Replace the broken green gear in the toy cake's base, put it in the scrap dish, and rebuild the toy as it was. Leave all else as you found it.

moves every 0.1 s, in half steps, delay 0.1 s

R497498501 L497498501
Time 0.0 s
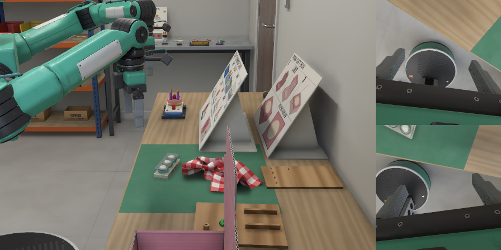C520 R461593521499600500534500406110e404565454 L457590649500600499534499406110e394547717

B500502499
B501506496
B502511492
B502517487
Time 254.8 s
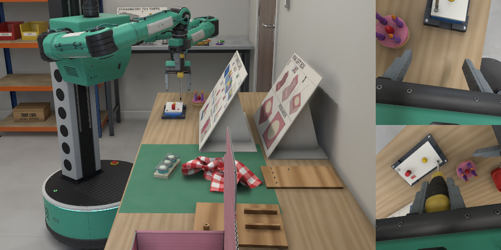C520 R487602711500600500537500593029e417564653 L485631735499587450400500502086e522575847

R496498499500396500500
R496498499500402500500
R496498499500440500500
R496496499500478500500
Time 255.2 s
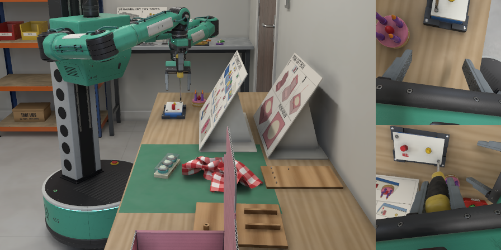C520 R487603711500600500467500594029e418567653 L485631735499587450400500502086e522575847

R498496499500496500500
R498498499
hold
R496500499
R496508501e500500500
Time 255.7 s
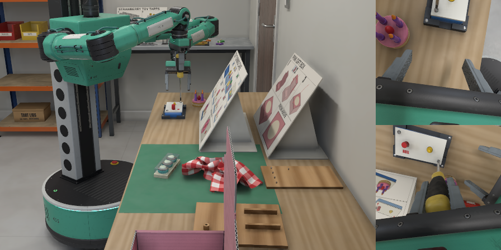C520 R487602711500600500463500593029e418567653 L485631735499587450400500502086e522575847

R496516501
hold
R498506499
hold
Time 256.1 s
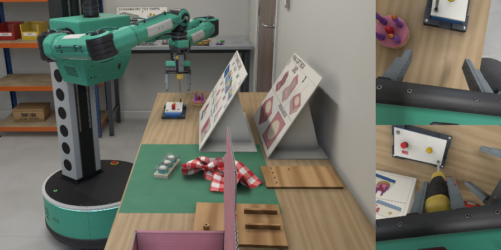C520 R487604711501600499463501593029e417567653 L484631735499587450400500502086e522575847

hold
R498506499500542500500
R498506499500586500500
R498506499500606500500e498494499
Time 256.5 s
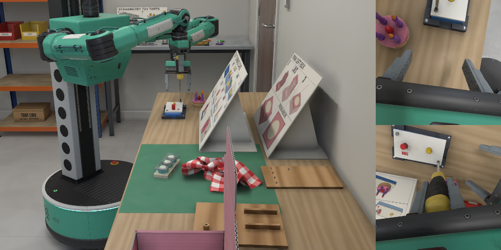C520 R487604711500600499474501597029e418567653 L484631735499587450400500502086e522575847

R500506500500608500500
R500506500500608500500
R500506500498606499500e501492503
R498506499498608499500
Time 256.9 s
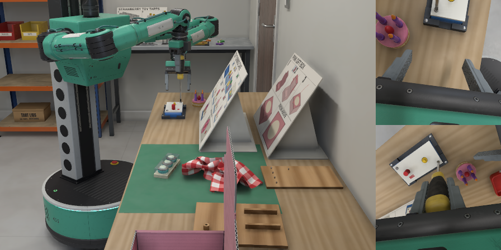C520 R487604712500600500549500587029e418565653 L484631735499587450400500502086e522575847

R498506499498608499500
R498506499498608499500e496492499
R499506497500606500500
R499506497500606500500
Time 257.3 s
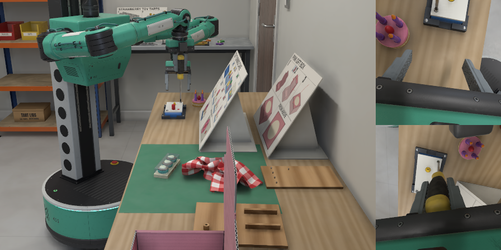C520 R487604712500600500599500517029e417562653 L484631735499587450400500502086e522575847

R499506497500608500500e499488502
R499506497498608499500
R497506497498606499500
R497506497500606500500e499490502
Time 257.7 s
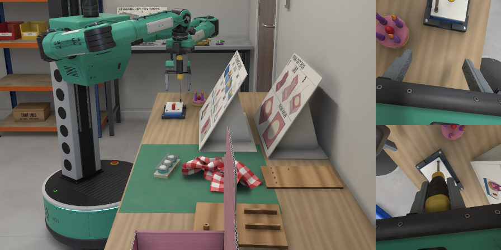C520 R488604711500600500582500442029e416559653 L484631735499587450400500502086e522575847

R497506497500608500500
R497506497500608500500
R497506497500606500500e497488501
R495506496500608500500
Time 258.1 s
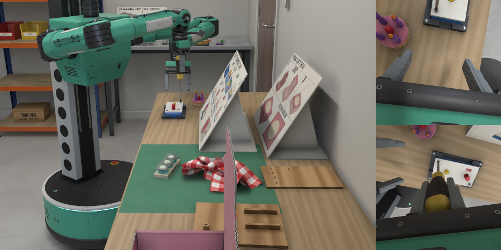C520 R488604711501600500527500404029e416557653 L484631735499587450400500502086e522575847

R494506498500600500500
R496506499499564502500
R496506499499526502500
hold
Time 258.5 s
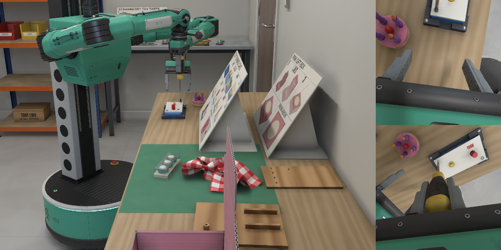C520 R488604711501600500463500407029e415554653 L484631735499587450400500502086e522575847

hold
R496506499500534500500e499494502
R496506499500566500500
R494506498500578500500
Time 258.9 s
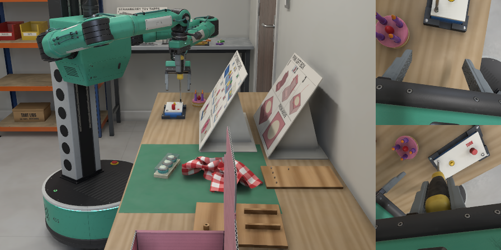C520 R488604711501600500453500412029e414553653 L484631735499587450400500502086e522575847

R494506498500574500500e497490501
R496506499499550502500
hold
hold
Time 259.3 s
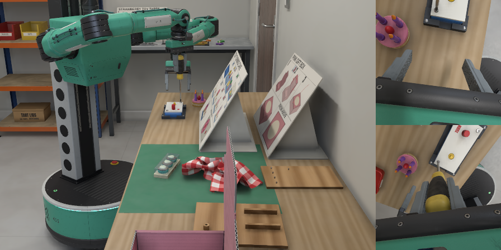C520 R487604711501600500418501442029e414550654 L484631735499587450400500502086e522575847

hold
R496502499502496501500
R496498499502490501500
R496492499
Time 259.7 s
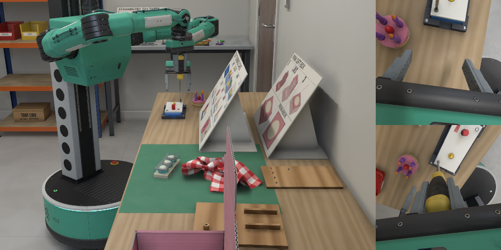C520 R487604711501600500418501442029e414551654 L485631735499587450400500502086e522575847

R496484501499496502500
R496466501
R497452501501498498500
R499454502509496490500
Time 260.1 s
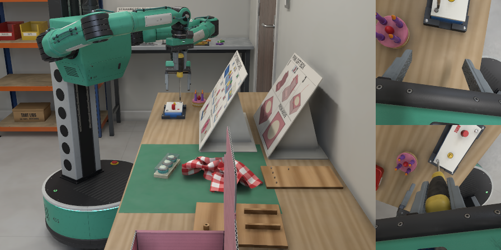C520 R487601711500600500421500439029e414549654 L485631735499587450400500502086e522575847

R501464503516492482500
R503482505522490478500e469518467
R504496508525488477500 L498494499
R504502508525486477500 L500470506497508501500
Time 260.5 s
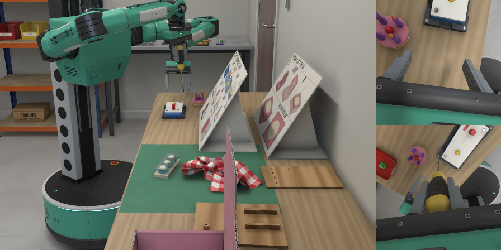C520 R488593711511599510425515436029e409550650 L484631735499587450400500502086e522575847

R504504508525488477500 L501442511493516502497
R503502509525488477500 L501418515491520503500
R501502509525488477500 L503406516491524503496
R502502507525488477500 L508398509489528503500e486474535
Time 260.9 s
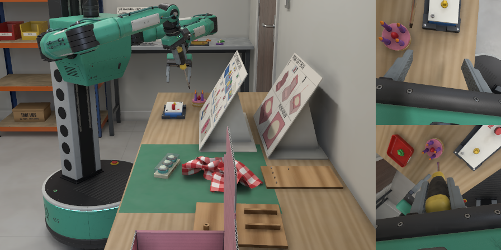C520 R489594713526592529436539434029e402559642 L485620737493584447401499512083e520572853

R503502505525488477500 L509398499488530504495e491480520
R503500505522488478500 L514404477485532506500e500486494
R501500504519490481500 L518414458485534506493
R499500504513494487500 L521426435486536504500
